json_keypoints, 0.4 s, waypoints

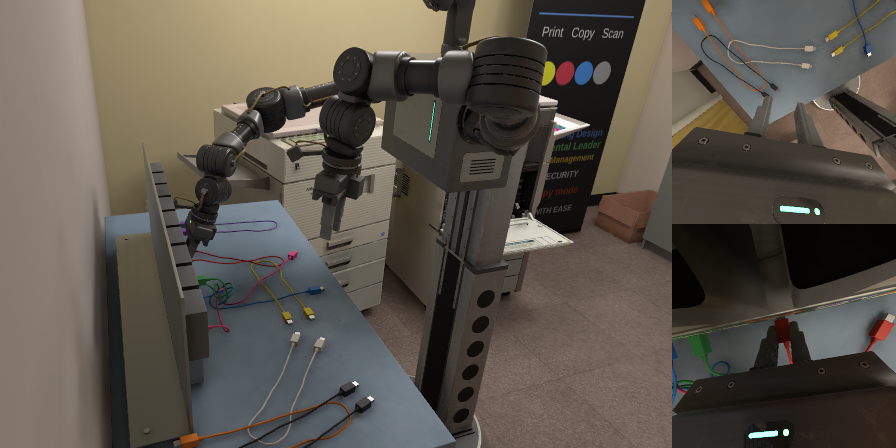R 694 -154 63, 40 0 -92, 1 -100 0, 17. L 477 322 353, 7 -6 -100, -70 -72 0, 32. Base. Camera 826 1156 789, -36 -83 -43, -93 37 6
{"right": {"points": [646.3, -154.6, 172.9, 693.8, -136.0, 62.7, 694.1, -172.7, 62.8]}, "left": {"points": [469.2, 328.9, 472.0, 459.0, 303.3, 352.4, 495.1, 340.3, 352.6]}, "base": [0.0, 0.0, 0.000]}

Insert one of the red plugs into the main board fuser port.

{"right": {"points": [650.4, -155.1, 172.5, 700.0, -144.6, 63.3, 700.1, -164.6, 63.2]}, "left": {"points": [473.6, 328.8, 470.4, 463.0, 303.2, 350.8, 499.1, 340.2, 350.8]}, "base": [0.2, 0.0, 0.000]}
